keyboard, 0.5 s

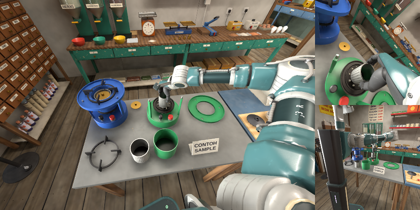R 38 475 491, 1 100 1, -43 0 90, 54, tips 15 11 124, 24 81 125, 6 79 126, -10 43 56, -22 42 51. Base. Head -23 48. Camera 642, 0 74 67, 100 0 0

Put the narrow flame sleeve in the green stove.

> r16 s1 z6 thumb 0 -13 1 index 1 9 0 middle 0 8 1
